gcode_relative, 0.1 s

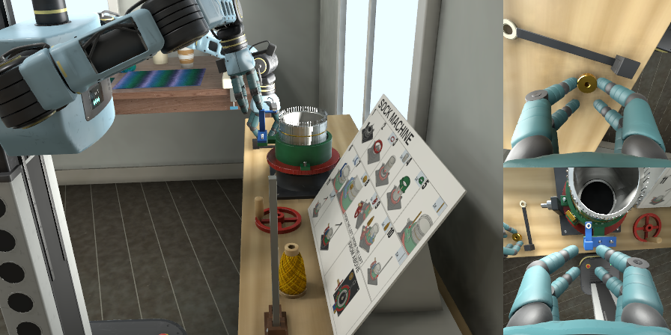R 435 148 956, 23 -6 -97, -5 -100 5, 23, tips 19 -19 131, 19 20 131, -19 20 131, -19 -19 131. L 471 394 775, 0 -1 -100, -96 -27 0, 24, tips 19 20 131, 19 -20 131, -19 -19 131, -19 18 131. Base. Camera 446 -1002 1321, -2 91 -42, 100 0 -4

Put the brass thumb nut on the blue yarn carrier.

T1 G91 G1 X0.0 Y0.0 Z0.0 A0.0 B0.0 C0.0 S22.9
T2 G91 G1 X0.0 Y0.0 Z0.0 A0.0 B0.0 C0.0 S26.1
T2 M100 (middle) 0.0 1.1 0.0
T2 M100 (ring) 0.0 -1.4 0.0
